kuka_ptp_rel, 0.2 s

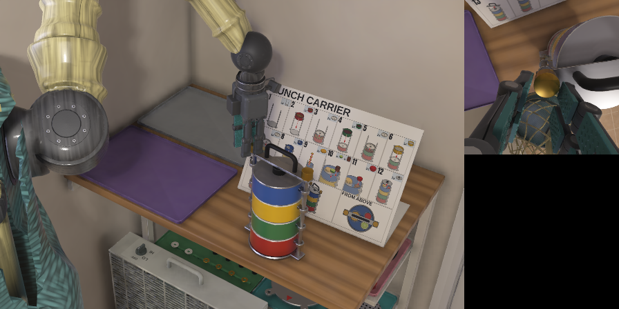R joints 134 5 -65 136 -108 42 -43, 306 -601 1128, 1 -1 -100, -99 -16 -1, 31. Torso joints 815. Base. Camera -882 -268 1985, 79 -20 -59, -23 -97 2

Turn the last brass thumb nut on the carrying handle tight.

PTP_REL {A1 -0.90, A2 -0.47, A3 -0.16, A4 -0.19, A5 0.52, A6 1.04, A7 2.54}
GRIP(15.8)
